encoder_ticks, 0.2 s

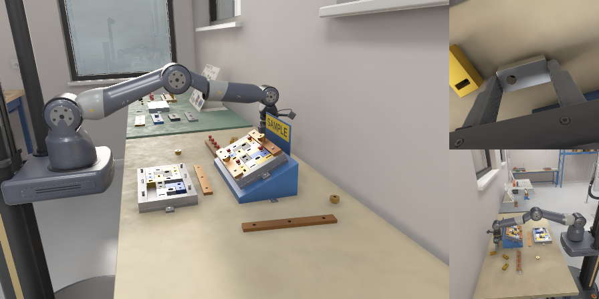R joints 0 81 18 0 74 2, 771 6 26, 12 0 -99, -3 -100 0, 55. Torso joints 537. Base. Camera 296 -1137 457, 23 92 -32, 97 -25 -3
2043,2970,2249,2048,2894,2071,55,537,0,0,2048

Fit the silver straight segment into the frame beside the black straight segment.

2043,2961,2255,2049,2894,2077,45,538,0,0,2048
